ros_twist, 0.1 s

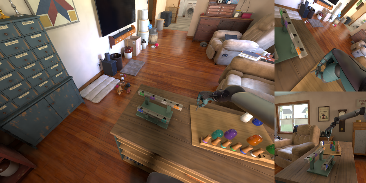R 598 1 251, 0 0 -100, 88 48 0, 3, tips 15 34 124, 16 59 126, 6 45 62, -10 43 56, -22 42 51. Base. Camera 17 186 796, 66 30 -69, 41 -91 0

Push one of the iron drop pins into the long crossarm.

twist: {linear: {x: 0.040, y: 0.237, z: 0.006}, angular: {x: 0.00, y: 0.02, z: -0.06}}
gripper: {position: 0.000}
thumb: {thumb_x: 0.000, thumb_y: 0.000, thumb_z: 0.000}
index: {index_x: 0.000, index_y: 0.000, index_z: 0.000}
middle: {middle_x: 0.000, middle_y: 0.000, middle_z: 0.000}
ring: {ring_x: 0.000, ring_y: 0.000, ring_z: 0.000}
little: {little_x: 0.000, little_y: 0.000, little_z: 0.000}
cmd_vel: {linear: {x: 0.000, y: 0.000}, angular: {z: 0.00}}
